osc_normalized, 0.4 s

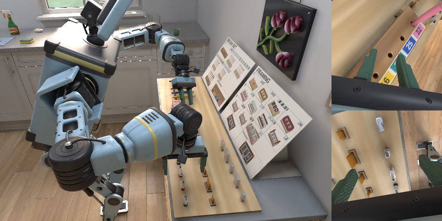R 411 -438 957, -1 1 -100, -100 1 1, 110. L 489 -18 953, 7 -66 -74, -86 -42 29, 36. Base. Camera 318 -989 1559, 6 83 -55, 100 -9 -2

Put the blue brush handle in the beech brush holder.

[0.000, 0.000, 0.000, 0.000, 0.000, 0.000, -1.00, 0.068, 0.539, -0.017, 0.449, 0.438, 0.449, 0.35, 0.000, 0.000, 0.000]
